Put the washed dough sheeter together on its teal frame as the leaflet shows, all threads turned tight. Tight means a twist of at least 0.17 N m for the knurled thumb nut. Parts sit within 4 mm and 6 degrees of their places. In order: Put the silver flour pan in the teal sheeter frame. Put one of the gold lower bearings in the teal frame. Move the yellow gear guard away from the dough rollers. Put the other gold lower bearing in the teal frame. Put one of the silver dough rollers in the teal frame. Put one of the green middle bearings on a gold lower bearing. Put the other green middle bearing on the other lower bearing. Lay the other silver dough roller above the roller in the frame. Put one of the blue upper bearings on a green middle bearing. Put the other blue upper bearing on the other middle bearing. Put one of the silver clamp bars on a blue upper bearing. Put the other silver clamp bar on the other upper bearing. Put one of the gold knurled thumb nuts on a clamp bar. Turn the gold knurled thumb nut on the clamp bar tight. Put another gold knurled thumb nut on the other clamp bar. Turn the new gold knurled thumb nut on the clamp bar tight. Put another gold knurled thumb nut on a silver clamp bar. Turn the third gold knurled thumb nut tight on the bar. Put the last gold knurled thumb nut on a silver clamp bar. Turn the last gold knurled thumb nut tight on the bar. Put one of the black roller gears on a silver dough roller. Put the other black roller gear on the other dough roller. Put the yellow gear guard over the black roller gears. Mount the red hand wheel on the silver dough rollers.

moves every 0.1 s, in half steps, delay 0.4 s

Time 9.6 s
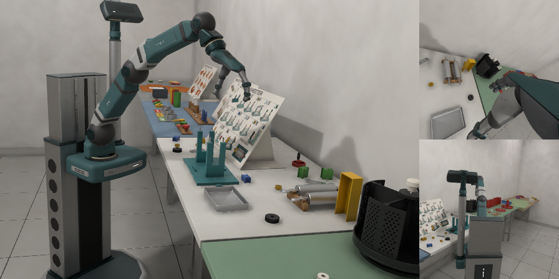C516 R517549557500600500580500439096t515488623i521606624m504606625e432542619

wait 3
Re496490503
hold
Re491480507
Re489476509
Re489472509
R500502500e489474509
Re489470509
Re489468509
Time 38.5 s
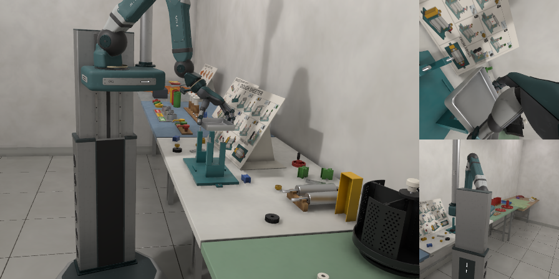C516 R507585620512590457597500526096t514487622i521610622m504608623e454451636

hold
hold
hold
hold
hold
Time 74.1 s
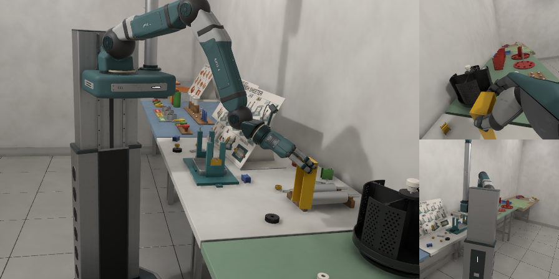C516 R567590521581558512515499401053t515512625i521580625m504580625e483486567

R393508501500512500500
R405520505500512500500
R421536506500510500500
R453546504
R484544502500502500500
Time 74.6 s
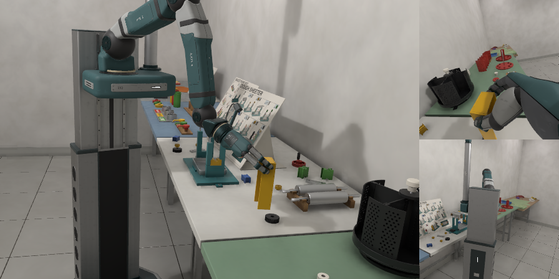C516 R538592519581558502503500400053t515512625i521580625m504580625e475479561

R496528500
hold
hold
hold
hold
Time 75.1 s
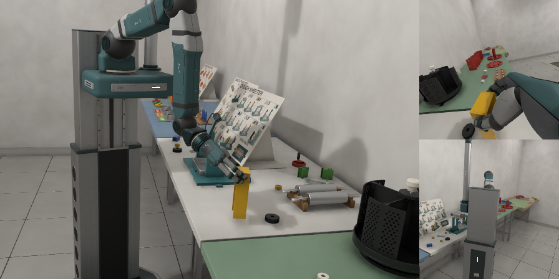C516 R527601520582558498498500400053t515512625i521580625m504580625e475486557

R500506502502500498500
R500514504
R500514502500500498500
R500508500
R500504500
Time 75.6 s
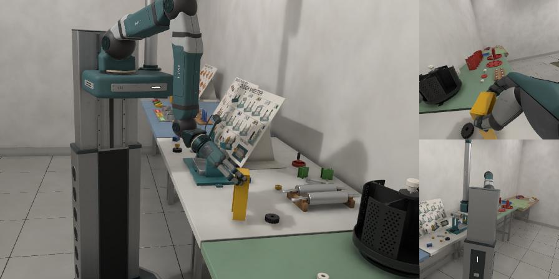C516 R526602520582558498498500400053t515512625i521580625m504580625e475486556

hold
hold
R500502500t500508499i500494499m500497499
Rt499500500i500499500m500499500
Rt500498500i500502500m500502500
R498494500t500497500i500505500m500505500
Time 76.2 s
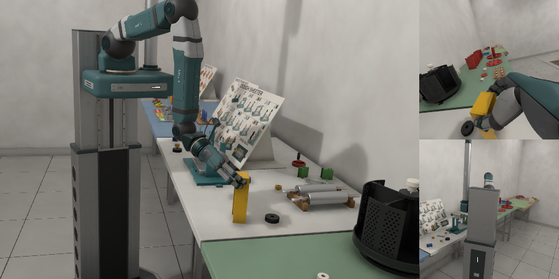C516 R526604521582557498498500400053t515512625i521580625m504580625e476489556

R498476500t501493500i500510500m500509500
R500454500i500508500
R501432506498496504500t501496500i500504500
R504424515493492507500t500507500i500494500m500493500
R507450527488486513500t500512500i500489500m500488500
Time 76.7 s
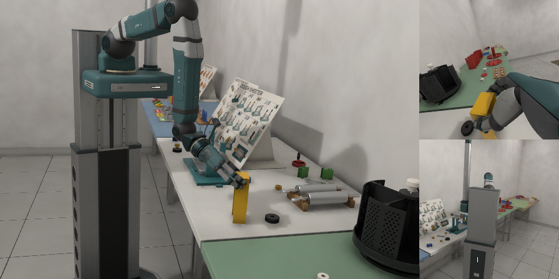C516 R526603521582557498498500400060t514509624i521583625m504584625e476487556

R508482537484480518500t500512500i500489500m500488500
R509500539481478522500t500511500i500488500m500489500
R508508537479478522500t500508500i500495500m500495500
R505510539479478520500t500502500i500495500m500496500
R505512539479478520500i500499500m500499500
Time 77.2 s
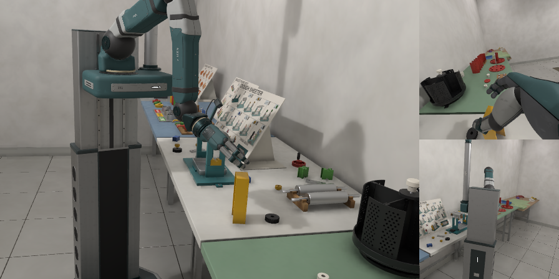C516 R527589525578563500506494400054t515512625i521581626m504580625e472473563

R503510539479478520500t500503499i500495499m500497499
R503510539480478518500t500502500i500499500m500499500
R504510537480478518500t500505499i500497499m500498499
R501510538479476520500t500501500i500501500m500501500
R499510538479476520500
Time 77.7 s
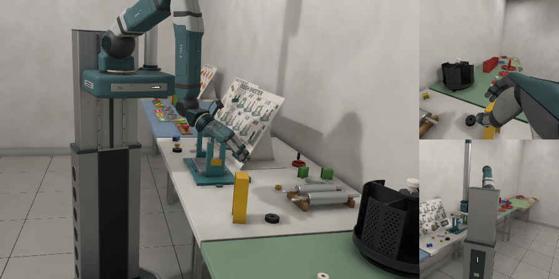C516 R528592535563577502529478407038t515519625i521572626m504572625e475472567

R500510536480476518500t500499501
R500508534480478516500t500499500
R498508534480476516500
R498508534478476517500
R498508532478476515500
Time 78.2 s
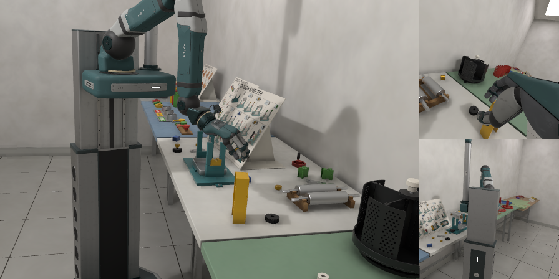C516 R527595545548587498554468422034t515523624i521571625m504572625e477471571

R496508532478476515500
R494508530480476516500
R494506530480476516500
R494506530478476515500
R495506528478476513500
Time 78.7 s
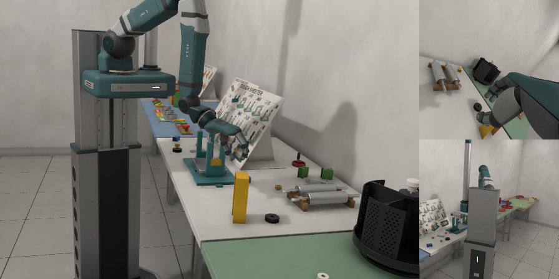C516 R526597553536593488574464443035t515522624i521571625m504572625e480471575

R495506528478476513500
R493506527478476513500
R493504527478476513500
R493504527478476513500
R495504526478476513500
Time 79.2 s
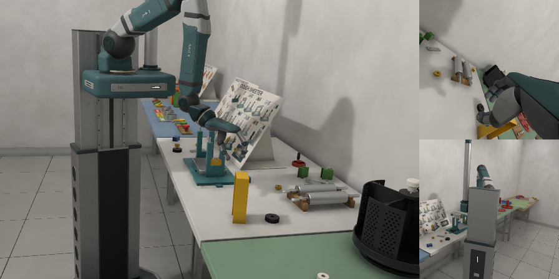C516 R524599560526593475589467469035t515522624i521571625m504572625e482471579

R495504526476474513500
R493502525476474511500
R493502525478476511500
R491504523478476511500
R491502523476474511500
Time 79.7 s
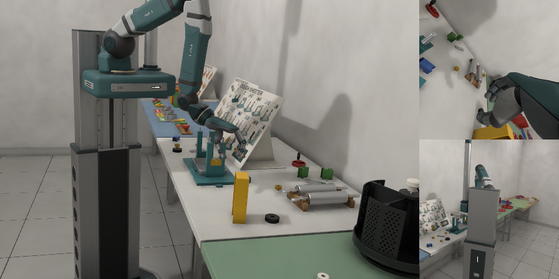C516 R522600567522589461597475498035t515522624i521571625m504572625e484471584

R493502523476474511500
R493502521479476510500
R494502519481480508500
R494500515485484506500
R497500510489488505500
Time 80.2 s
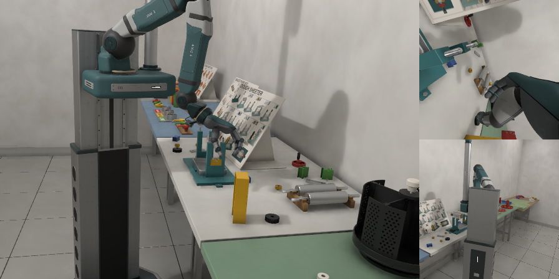C516 R520601572524581447596489526035t515522624i521571625m504572625e486471588

R498500504494494503500
hold
hold
R500500500500500500500
R502498502 B499500498
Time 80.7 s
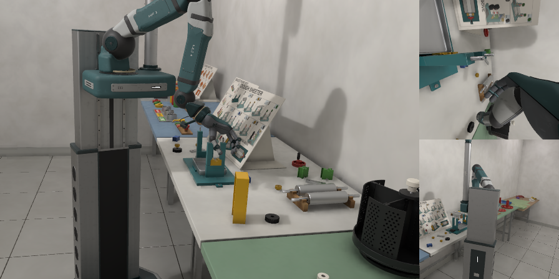C516 R518601576528575440591499542035t515522624i521571625m504572625e487471591

B493500489
B482500474
R496500500 B470501461
B461501453
B457501448
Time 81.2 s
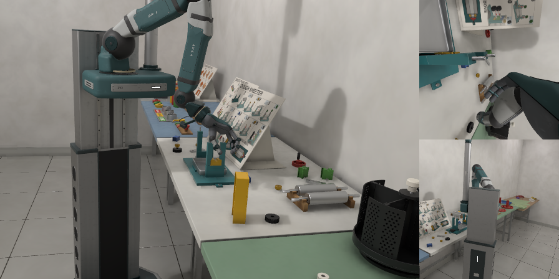C516 R517601575527575439592500540035t515522624i521571625m504572625e485471591

B457501445
R500500498 B462501450
B471500461
B483500478
R502502498
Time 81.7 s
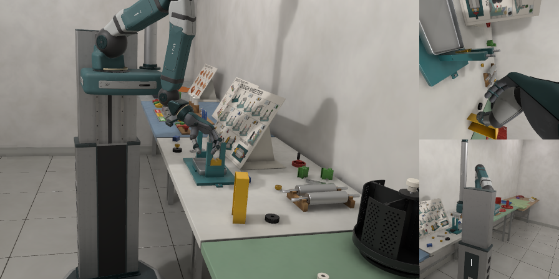C516 R496601574514574435598500521035t515522624i521571625m504572625e468471595

R502502498 B504499498
B510499498
B515499496
B520499496
B525499496
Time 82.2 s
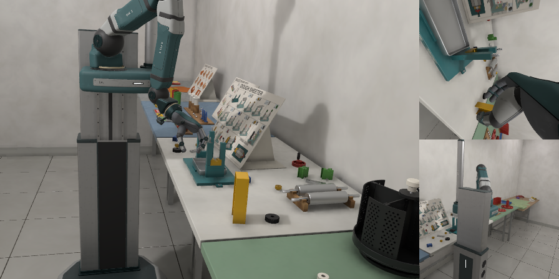C516 R489601575509574434599500514035t515522624i521571625m504572625e462471598

B530499497
B535499498
B539499499
B543499500
B548499500
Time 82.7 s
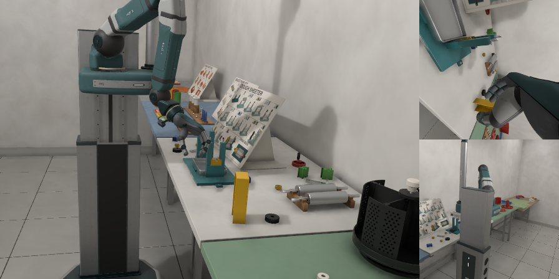C516 R491601563509574434599500513035t515522624i521571625m504572625e465471586

B552499501
B555499501
B559499502
B562500502
B565500502
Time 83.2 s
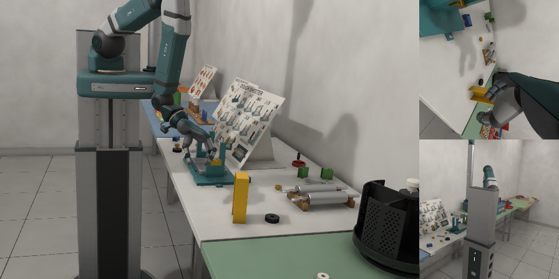C516 R496601538508574434599500513035t515522624i521571625m504572625e470471561

B567500500
B569500500
B571500500
B572500499
B573499499
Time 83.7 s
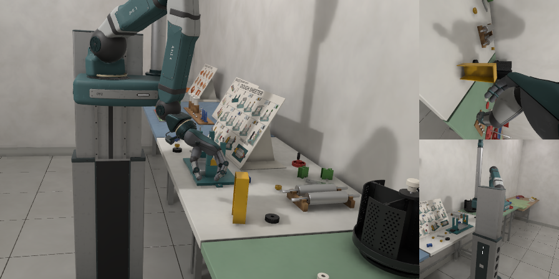C516 R504601504509574434599500513035t515522624i521571625m504572625e478471528

B574499499
B574500501
B574500502
B573500500
B572500499
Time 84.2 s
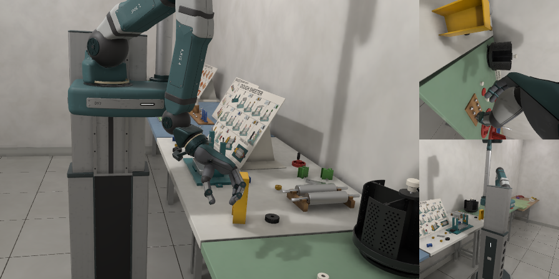C516 R513601465508574434599500512035t515522624i521571625m504572625e487471489

B571500499
B569500499
B566500500
B564500500
B562500500
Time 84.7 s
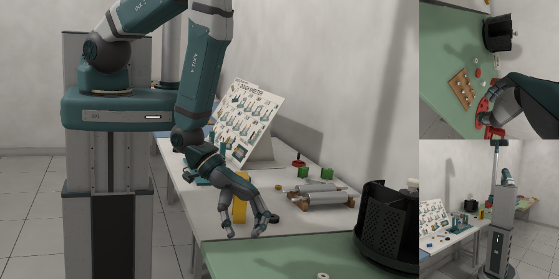C516 R522601426508574434599500512035t515522624i521571625m504572625e497471450

B559500499
B555500499
B551500499
B547500500
B543500500
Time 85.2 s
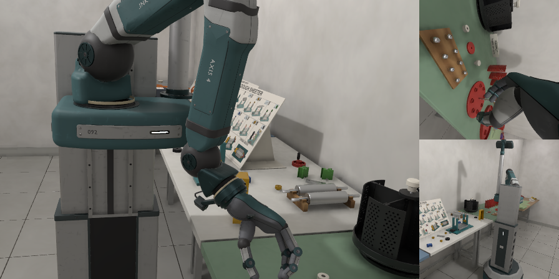C516 R530601392508575434599500512035t515522624i521571625m504572625e505471416

B539500500
B534500500
B529500500
B524500500
B519500500
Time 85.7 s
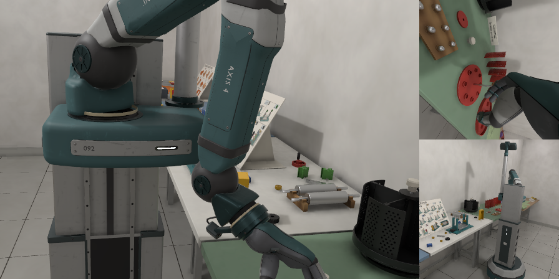C516 R536601367508575434599500512035t515522624i521571625m504572625e510471391

B514500499
B508500499
B503500500
B501500503
B502500510
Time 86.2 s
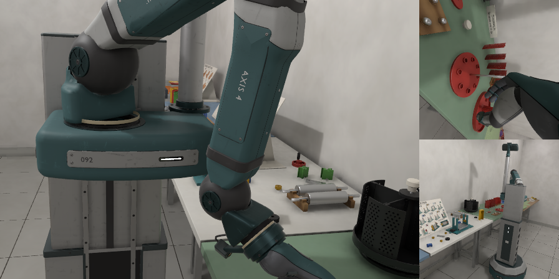C516 R539601355508575434599500512035t515522624i521571625m504572625e513471379

B503500519
B504500527
R502500502 B504500534
B505500542
R500500500500500500500 B507500549
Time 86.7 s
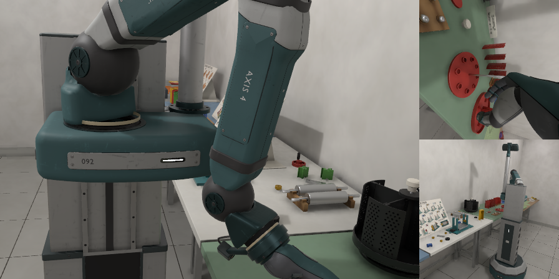C516 R541601356510574434599500515035t515522624i521571625m504572625e515471379

R500500500 B508500555
B509500560
B509500565
B510500571
B511501575
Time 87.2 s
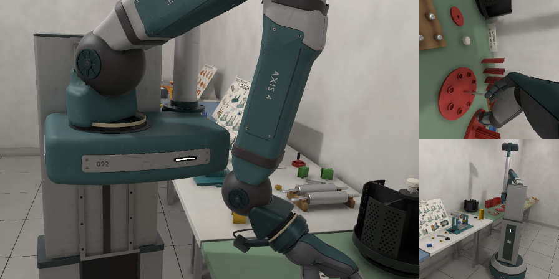C516 R554601370521575437595500531035t515522624i521571625m504572625e524471388

B511501578
B511501580
R500498502 B512501582
B512501583
B512501583
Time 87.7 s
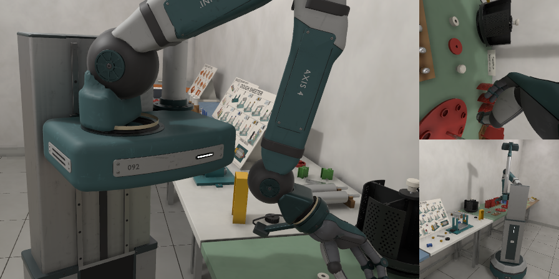C516 R569601395537575445583500556035t515522624i521571625m504572625e536471404

B512501583
B511501582
B511501579
B511501576
B510501573
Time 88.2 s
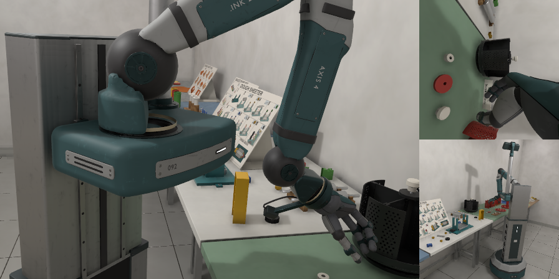C516 R578600427553575459562500579035t515522624i521571625m504572625e543471426

B510501568
B509501562
B508501557
B507501551
B507500545
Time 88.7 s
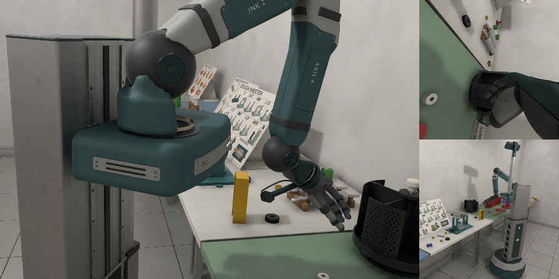C516 R577600458562575475537500593035t515522624i521571625m504572625e543471447

B506500538
R500500498 B504500531
R500500498 B503500522
B502500515
R502500498 B501500507
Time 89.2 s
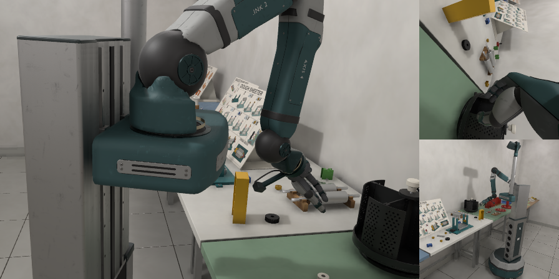C516 R571600478565575488519500598035t515522624i521571625m504572625e541471460

hold
hold
R502478502 B500500500
R507454505
R520438517
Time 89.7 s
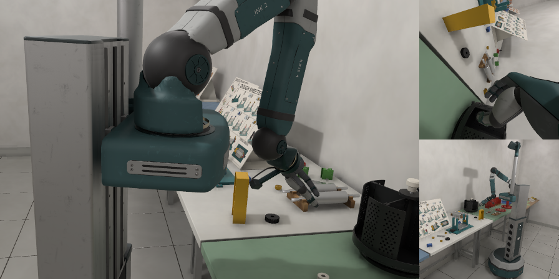C516 R569601482566574491514500599035t515522624i521571625m504572625e540471463

R538434533
R558452549
R573474561
R580488568
R578494568
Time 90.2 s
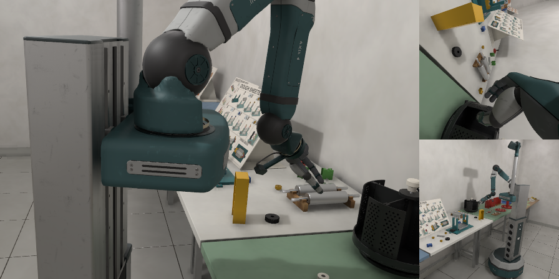C516 R574588486566574491514500599035t515522624i521571625m504572625e532459457

R576496568
R576496568500498498500
R576496570
R576496570
R576496570
